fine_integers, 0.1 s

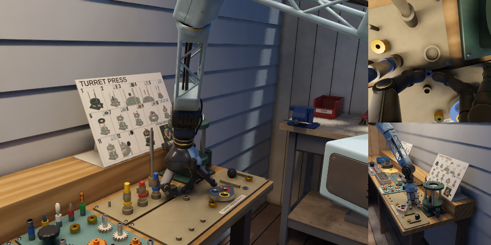R 762 137 5, 12 -2 -99, 15 -99 4, 13, tips 0 -21 158, 30 122 159, 0 15 160, -30 124 158. Camera -99 604 488, 85 -47 -24, -48 -88 2
76224,13745,548,30980,2364,1902,1293,0,-2125,15768,3034,12237,15854,0,1498,15979,-3034,12387,15773

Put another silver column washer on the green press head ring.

76229,13756,687,30980,2364,1901,0,0,-1752,15540,3034,11439,16457,0,837,15598,-3034,11602,16401
